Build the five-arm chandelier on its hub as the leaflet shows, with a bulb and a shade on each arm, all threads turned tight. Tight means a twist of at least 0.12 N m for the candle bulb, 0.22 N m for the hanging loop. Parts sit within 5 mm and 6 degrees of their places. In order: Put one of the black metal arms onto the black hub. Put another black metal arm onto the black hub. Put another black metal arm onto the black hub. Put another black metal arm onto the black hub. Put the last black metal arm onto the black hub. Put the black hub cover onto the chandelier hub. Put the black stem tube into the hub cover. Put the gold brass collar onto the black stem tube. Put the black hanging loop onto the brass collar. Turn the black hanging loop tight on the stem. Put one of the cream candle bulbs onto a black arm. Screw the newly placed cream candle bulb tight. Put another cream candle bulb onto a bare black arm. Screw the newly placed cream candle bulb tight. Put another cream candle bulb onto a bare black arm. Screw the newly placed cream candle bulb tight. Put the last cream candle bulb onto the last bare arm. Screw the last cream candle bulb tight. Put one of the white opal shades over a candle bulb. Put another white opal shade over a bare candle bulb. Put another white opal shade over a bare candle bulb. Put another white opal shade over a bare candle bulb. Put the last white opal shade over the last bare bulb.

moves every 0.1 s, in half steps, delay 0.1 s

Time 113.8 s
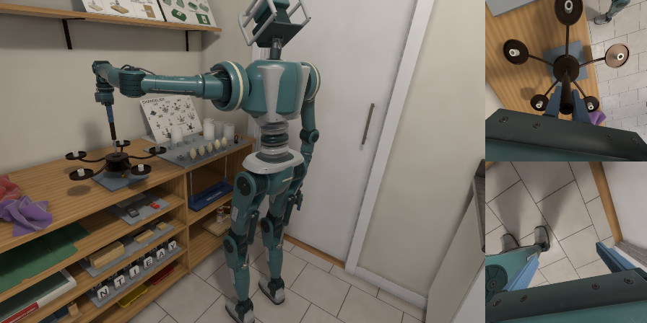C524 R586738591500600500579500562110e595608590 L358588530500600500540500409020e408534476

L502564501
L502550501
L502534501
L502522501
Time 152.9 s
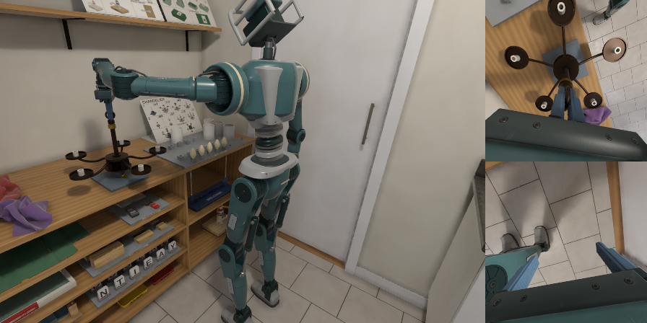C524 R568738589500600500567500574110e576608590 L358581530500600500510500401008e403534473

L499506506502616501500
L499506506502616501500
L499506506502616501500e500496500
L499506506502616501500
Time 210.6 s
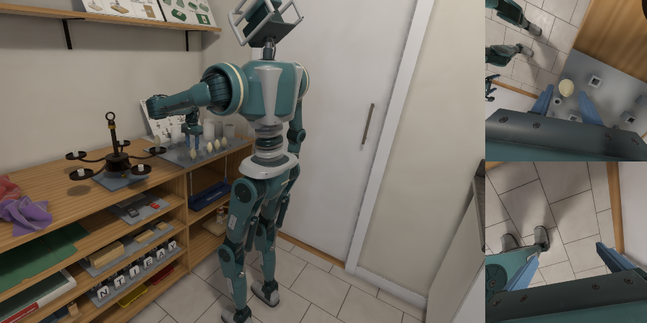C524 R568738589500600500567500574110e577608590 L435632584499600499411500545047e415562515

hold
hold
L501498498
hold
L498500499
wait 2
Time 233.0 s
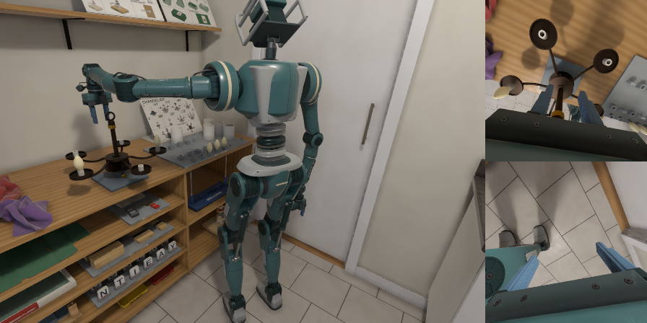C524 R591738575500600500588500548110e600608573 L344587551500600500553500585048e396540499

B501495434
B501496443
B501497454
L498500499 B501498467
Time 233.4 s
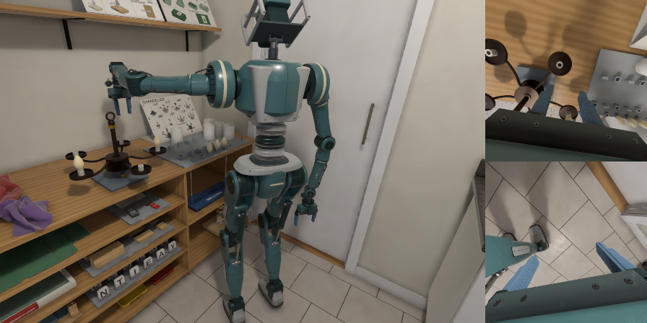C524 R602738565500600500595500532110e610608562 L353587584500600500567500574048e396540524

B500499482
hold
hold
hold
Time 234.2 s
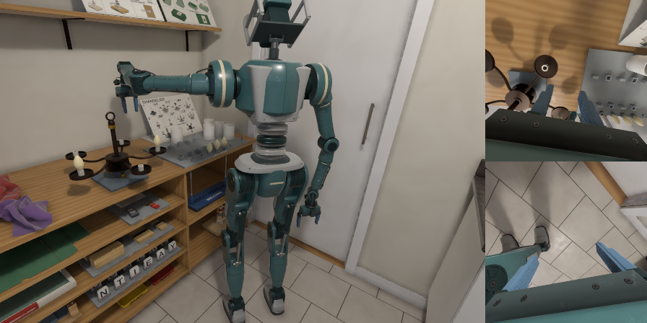C524 R603738563500600500596500529110e611608559 L357587590500600500568500573048e397540528

L558520517500478500500
L581530526500468500500
L602536532498462499500
L614540535498456499500
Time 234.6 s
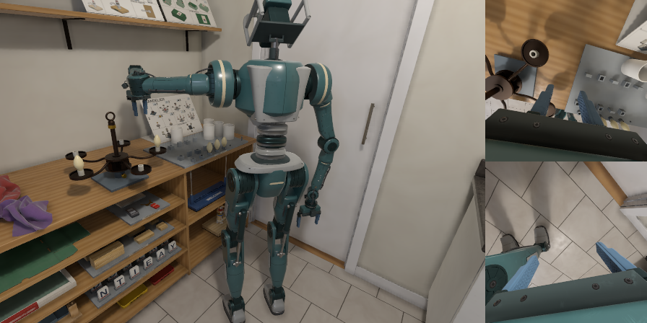C524 R603738563500600500596500529110e611608559 L373593595499600500552501586048e397542525

L616542536501454498500
L616542536501454498500
L616540536498456499500
L616540536498456499500
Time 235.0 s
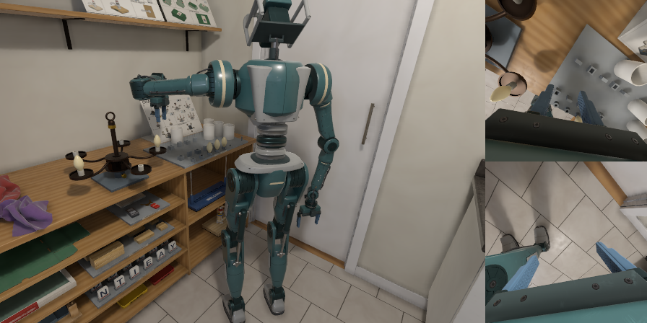C524 R603738563500600500596500529110e611608559 L397602603499600499521501598048e398547529

L618542537500454500500
L616542536500454500500
L614540535501454498500e522524555
L614540535501454498500
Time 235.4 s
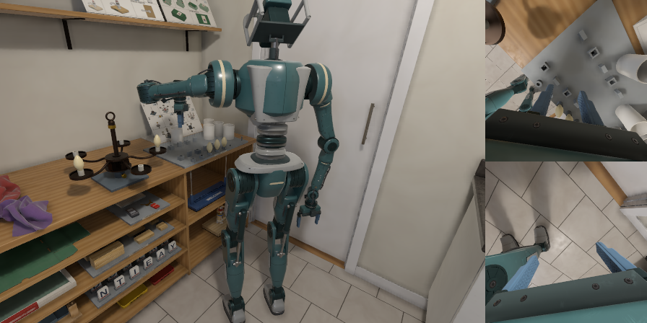C524 R603738563500600500596500529110e611608559 L422611611500600500488500599048e401552540

L616540536500454500500
L616540536500456500500
L616542536500454500500
L614544535500454500500
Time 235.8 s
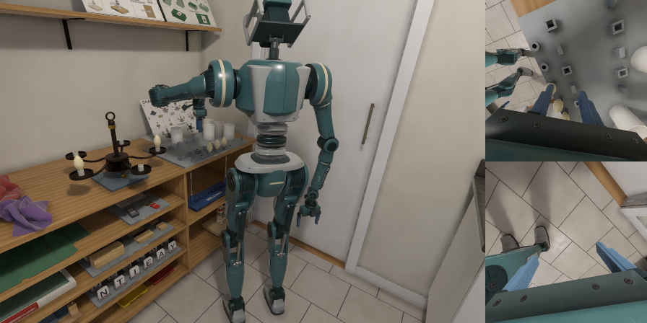C524 R603738563500600500596500529110e611608559 L446619619500600500457500590048e410560554

L604546533500456500500
L589546528500460500500
L558536517500472500500
L531528509501482498500
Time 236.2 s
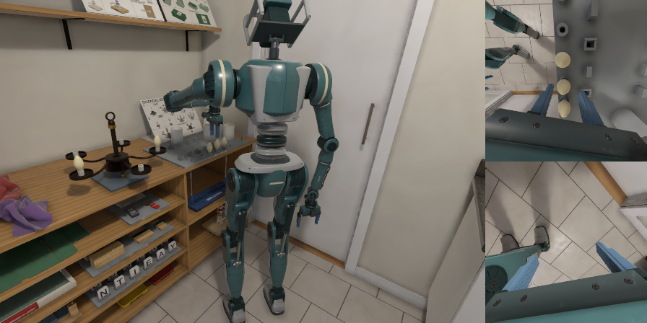C524 R603738563500600500596500529110e611608559 L464629625500600499434501575048e422567565

L509516504503490499500
L502508501
hold
L502500501500500500500
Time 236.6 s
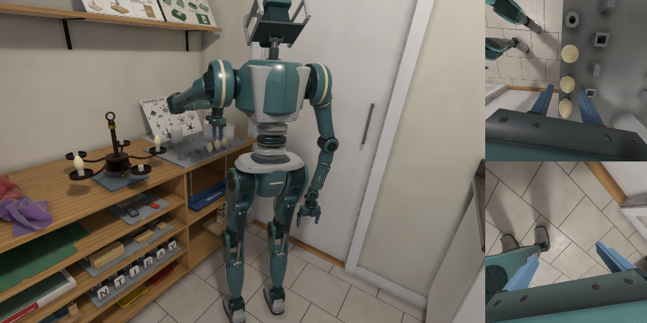C524 R603738563500600500596500529110e611608559 L466631625500600500430500572048e423568565

hold
L500500500
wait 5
L497512501
L495528502
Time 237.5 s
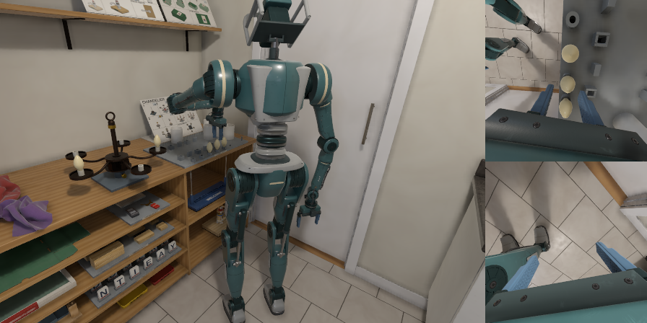C524 R603738563500600500596500529110e611608559 L466631625500600500430500572048e423568565

L496548500
L497558501
L500552500
L500536500
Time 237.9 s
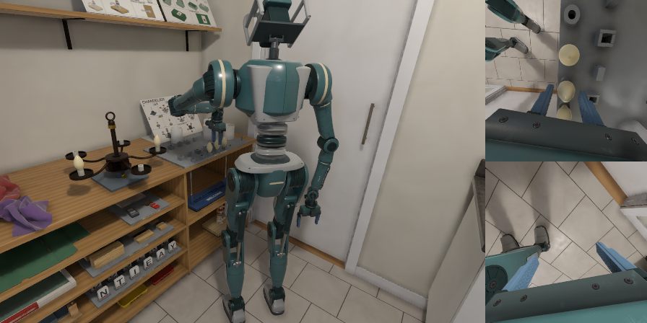C524 R603738563500600500596500529110e611608559 L465642625500600500430500572048e426573564

L500518500
L500506500
hold
L500498500500500500478
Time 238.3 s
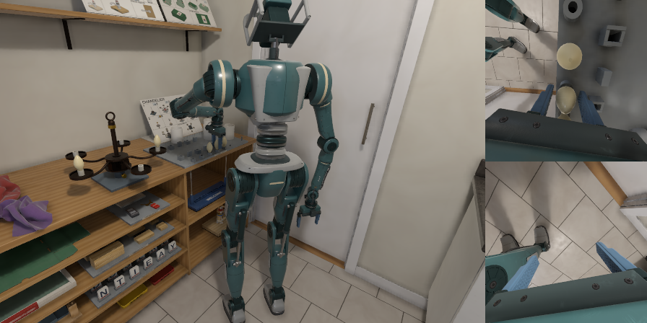C524 R603738563500600500596500529110e611608559 L465645626500600500430500572048e426573564

hold
L500500500
hold
hold
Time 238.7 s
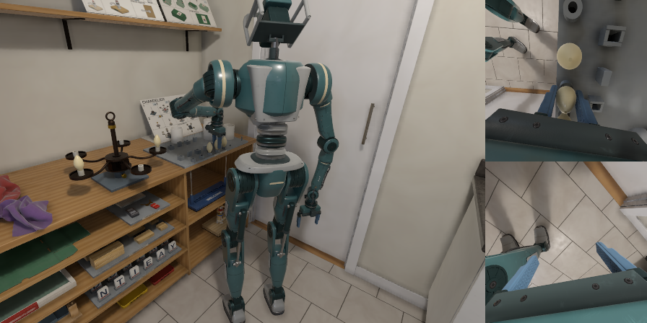C524 R603738563500600500596500529110e611608559 L465645626500600500430500572033e426573564

hold
hold
L500500500500500500490
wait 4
L500486500
L500468500
L500448500
L496436498500492500500
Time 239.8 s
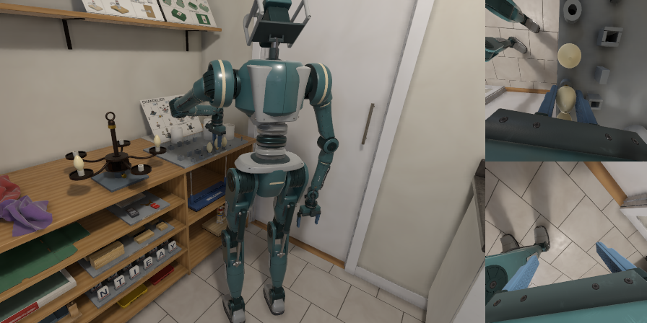C524 R603738563500600500596500529110e611608559 L465640625500600500430500572033e424571564

L480438495499468502500
L460454485497442501500
L434464475498420499500
L413470464498408499500
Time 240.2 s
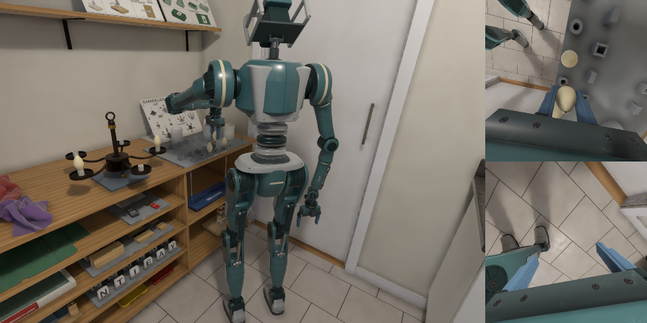C524 R603738563500600500596500529110e611608559 L459629623500600500412500548033e418567560

L403476462500404500500
L399478460499402502500
L399480460497402501500
L398478459498402499500
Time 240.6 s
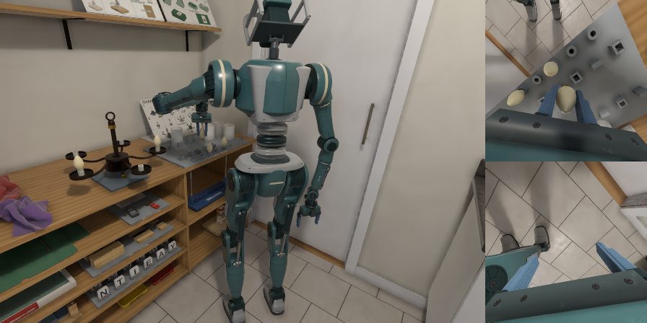C524 R603738563500600500596500529110e611608559 L439623615500600500402500479033e408564545

L398480459500402500500
L398478459499402502500
L398478459497402501500
L399478462498402499500
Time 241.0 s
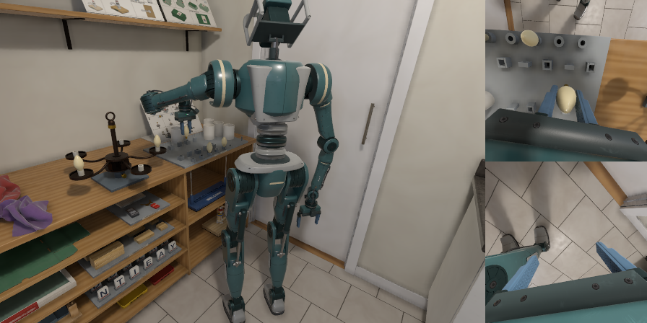C524 R603738563500600500596500529110e611608559 L417618606500600500441500419033e401560532

L399480462500402500500
L398478459499402502500
L398478459497402501500
L399478460498404499500
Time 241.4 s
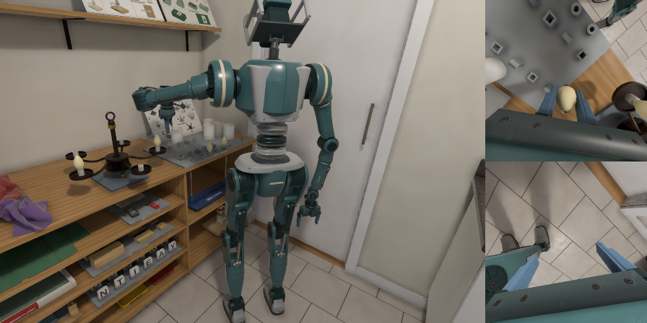C524 R603738563500600500596500529110e611608559 L396614597500600500509500400033e398555522

L398478459499402502500
L398478459499402502500
L399478462499404502500
L397478461500402500500
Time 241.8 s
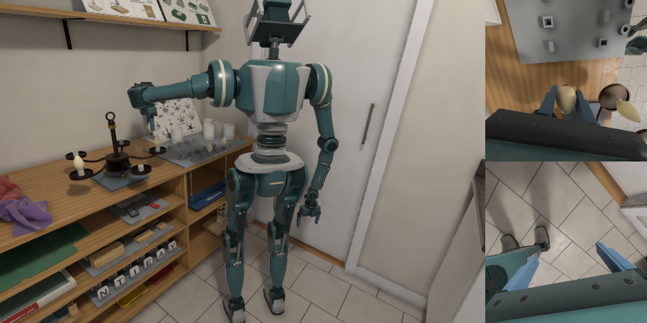C524 R603738563500600500596500529110e611608559 L374609588500600500573500431033e397551518

L399480460500404500500
L399482460499402502500
L412490466499408502500
L425500472497414501500
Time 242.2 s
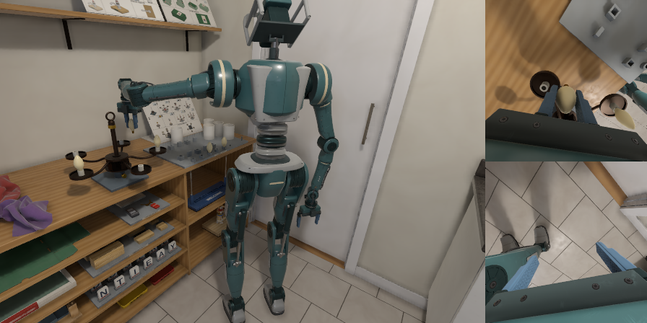C524 R603738563500600500596500529110e611608559 L353605580500600500600500496033e397550521

L451518481497436501500
L478534491499460502500
L492538498499482502500
L497532501500494500500
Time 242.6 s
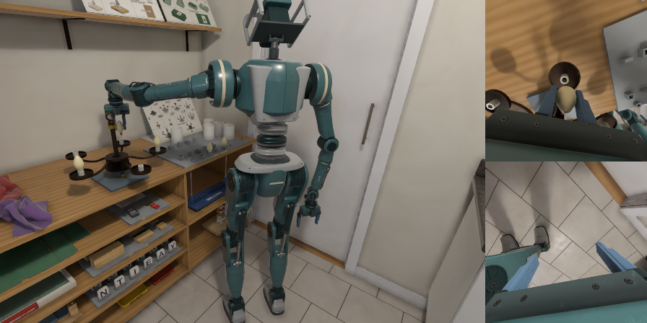C524 R603738563500600500596500529110e611608559 L344609576500600499593500537033e398552525

L499520502
L502510501
hold
hold
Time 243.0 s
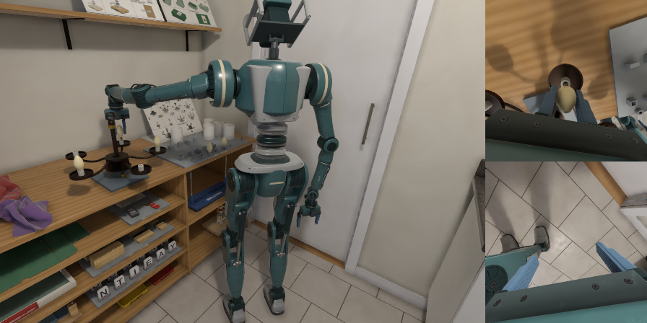C524 R603738563500600500596500529110e611608559 L344613576500600500593500538033e398553526

L500500500
hold
L500500500500498500500
L497502501500490500500
L496504500500484500500
L496508500500488500500
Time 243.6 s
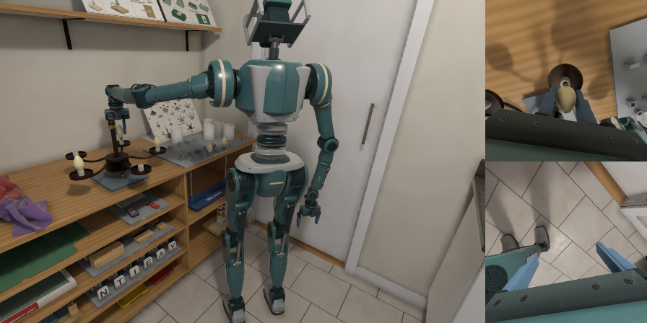C524 R603738563500600500596500529110e611608559 L343613576500600500591500542033e399554526

L497510501
L500512500
L500512500
L500512500
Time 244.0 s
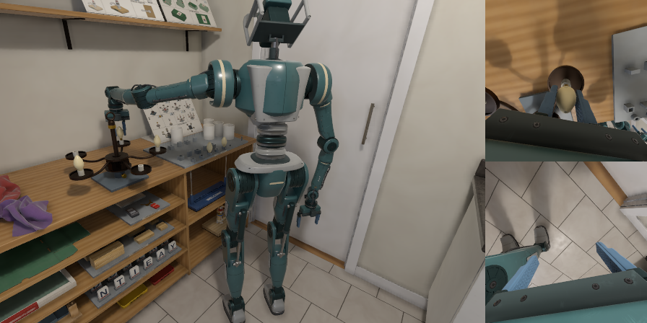C524 R603738563500600500596500529110e611608559 L343615576500600500589500545033e399554527

L500510500
L501508498
L501498498
hold
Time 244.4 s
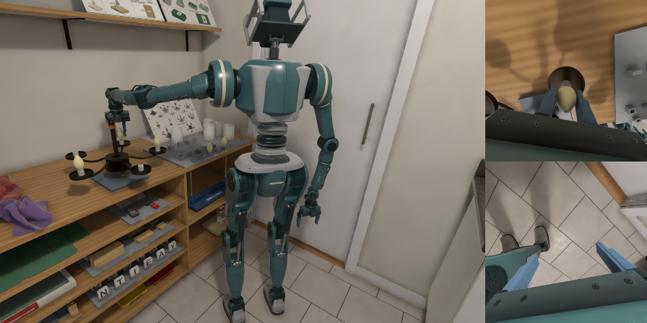C524 R603738563500600500596500529110e611608559 L343616577500600500589501545033e399555528

hold
L501500498
hold
hold
L499500497500544500500
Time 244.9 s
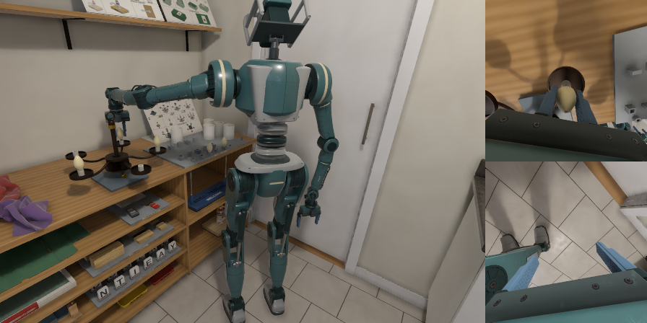C524 R603738563500600500596500529110e611608559 L343616577500600500589500545033e399555527

L500500496500590500500
L500500496500610500500
L499500497500610500500
L499500497500612500500
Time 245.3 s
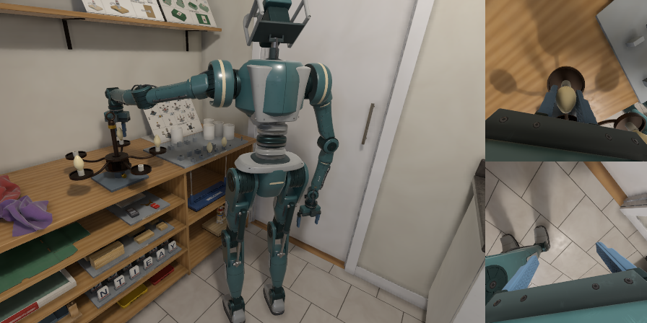C524 R603738563500600500596500529110e611608559 L343616577500600500599500485033e399554527

L501502498499614502500
L501500498501612503500
L499500497502612501500
L496502498502612501500
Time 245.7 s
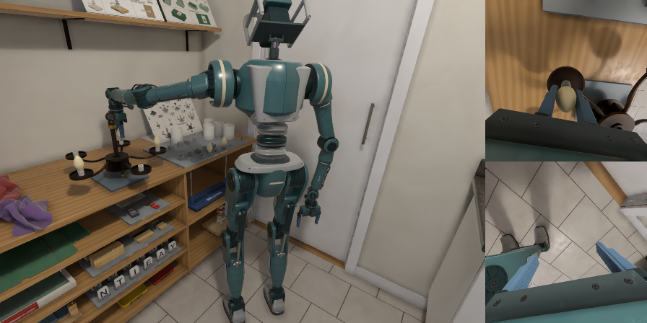C524 R603738563500600500596500529110e611608559 L343616576500600500557500418033e399554527

L498502499502612501500
L498502499502612501500
L498502499504612502500
L499502502504610502500
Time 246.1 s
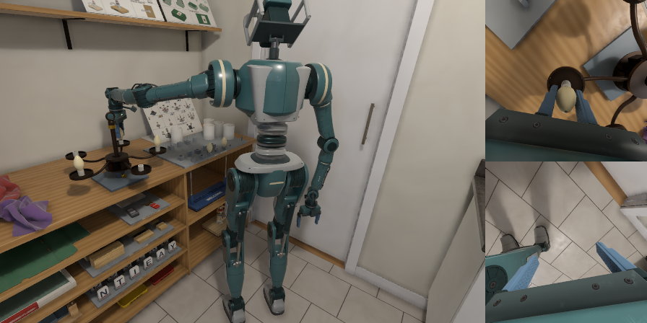C524 R603738563500600500596500529110e611608559 L343616576500600499479499402033e399553528

L500502500504612502500
L500502500503612499500
L498500499503612499500
L500500500502612501500
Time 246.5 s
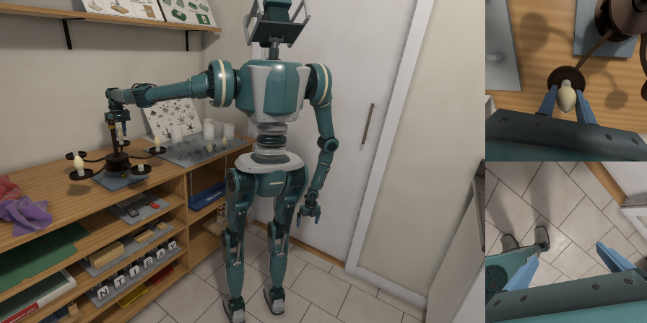C524 R603738563500600500596500529110e611608559 L343617576500600499414500449033e399553527

L500500500502610501500
L499500502502612501500
L497502501502612501500
L497502501502612501500
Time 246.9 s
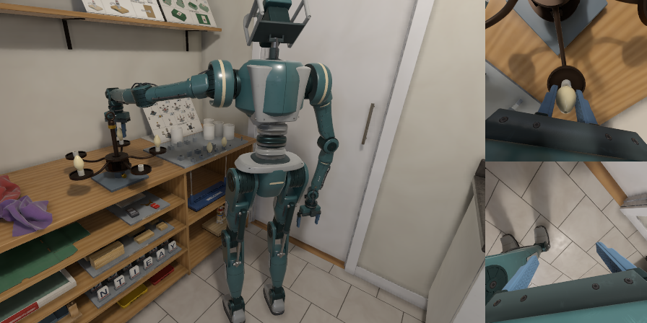C524 R603738563500600500596500529110e611608559 L343617576500600499404500527033e398553527

L500500500502612501500
L500502500502612501500
L498502499504610502500
L497502501504612500500
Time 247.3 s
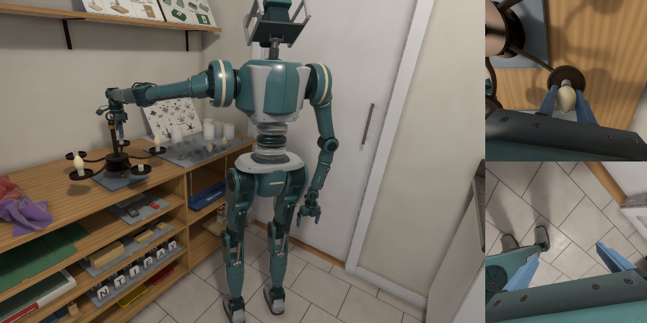C524 R603738563500600500596500529110e611608559 L343617576500600498454501589033e398552528

L497504501504612500500
L499504502504612502500
L499504502504596502510
L498502499503522499500
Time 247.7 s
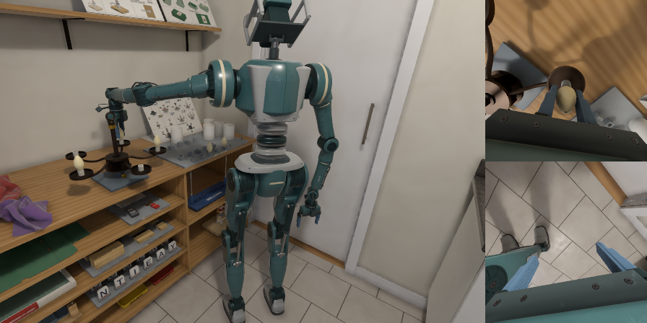C524 R603738563500600500596500529110e611608559 L343617576500600499532502595033e398552527

L500502500503440499500
L501500503500396500500
L500500500500386500500
L500500500500386500500
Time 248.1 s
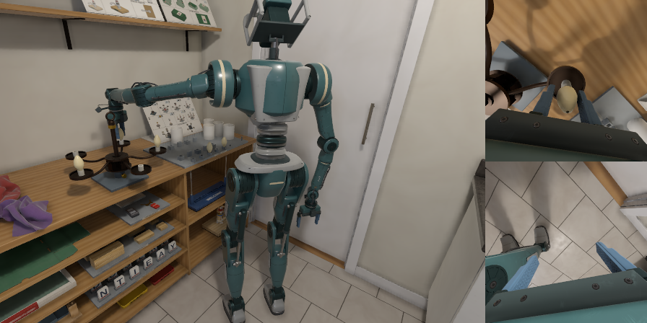C524 R603738563500600500596500529110e611608559 L343617576500600499491501600043e398552527

L500500500500386500500
L500500500498388499500
L500500500498388499500
L499500502500388500500
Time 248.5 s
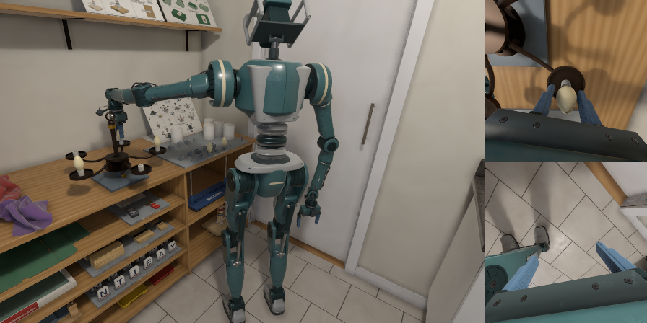C524 R603738563500600500596500529110e611608559 L343617576500600499421501561043e398553527

L500500500500388500500
L500500500500388500500
L500500500498386499500
L500500500498388499500
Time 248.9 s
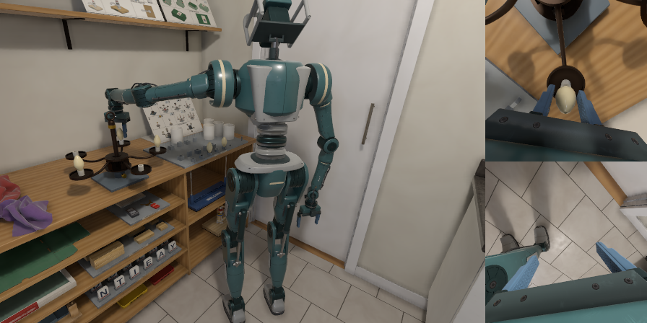C524 R603738563500600500596500529110e611608559 L343617576500600500401500484043e399553527

L500500500498386499500
L500500500500388500500
L500500500500388500500
L500500500498388499500
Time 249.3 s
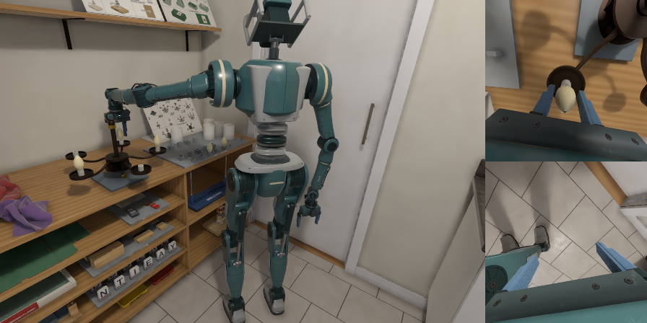C524 R603738563500600500596500529110e611608559 L343617576500600500446500416043e399553527

L500500500498388499500
L500500500498388499500
L501500498498390499500
L500500500498390499500
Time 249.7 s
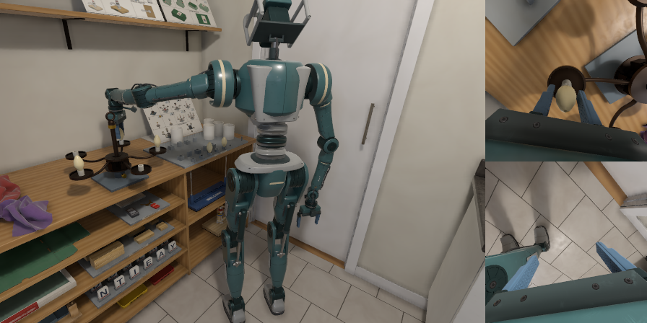C524 R603738563500600500596500529110e611608559 L343617576500600500524500403043e399553527

L500500500498386499500
L500500500498388499500
L500502500498388499500
L500500500500388500500
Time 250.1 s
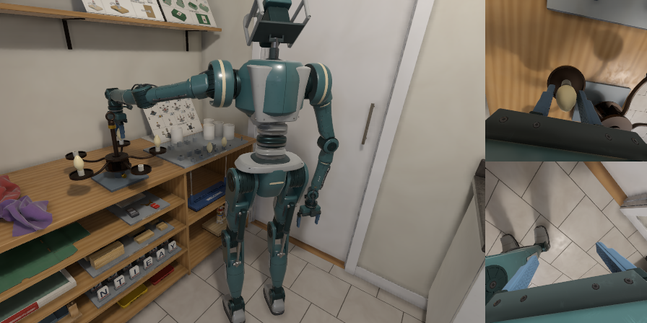C524 R603738563500600500596500529110e611608559 L343617576500600500588500452043e399554528

L500500500500386500500
L500500500498388499500
L500500500498396499500
L502500501498434499500
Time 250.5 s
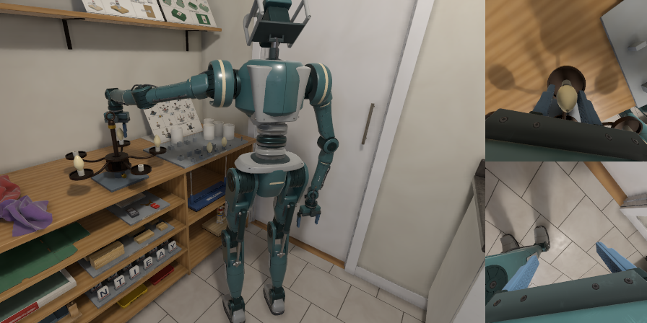C524 R603738563500600500596500529110e611608559 L343617576500600500595500531043e399554528

L501500498500474500500
L500500500
hold
hold
